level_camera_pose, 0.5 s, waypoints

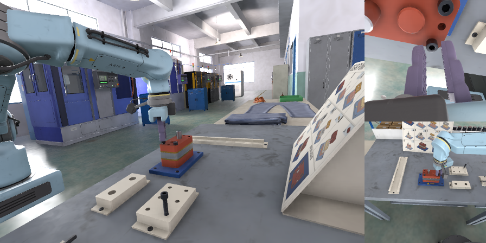R -68 135 548, 0 100 0, -1 0 -100, 17. Camera 237, -1 18 98, 100 8 0
R483534387500600500499500400017

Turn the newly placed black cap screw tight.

R481534386500600500583500444017
